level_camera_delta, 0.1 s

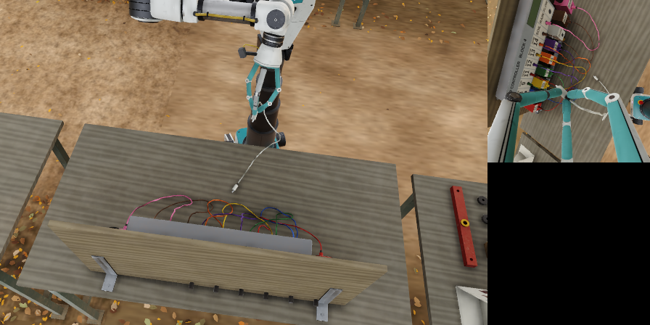R 90 929 774, -14 90 -42, 28 44 85, 11, tips 0 -21 200, 7 -1 197, -8 0 197. Base. Camera 1426, 5 85 53, 100 -5 0

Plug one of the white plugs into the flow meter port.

R489562512500500500505t500500500i482498493m519498493 B500500500
